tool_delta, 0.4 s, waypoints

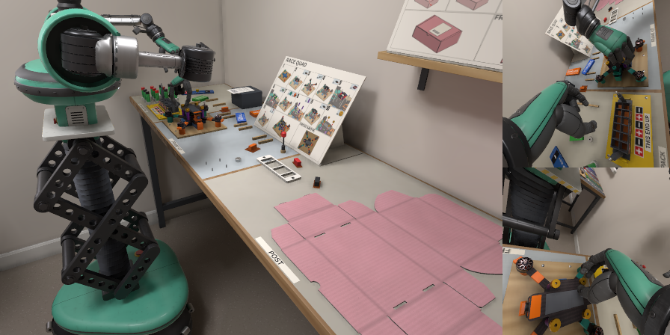R -284 400 1316, 0 100 1, -100 0 4, 21, tips 15 29 124, 24 65 125, 7 65 125, -10 40 66, -21 39 59. L -361 309 1522, 1 100 0, -92 0 39, 21, tips 15 -22 125, 16 -72 125, 6 -44 75, -10 -40 66, -21 -39 60. Base. Camera 494, 0 47 88, 100 1 0

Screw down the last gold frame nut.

R500501500500501441499t500500500i500500499m500500499r500500500l500501499 L501500500500500500501t500500500i500501500m500500501r500500500l500500500 B500500500
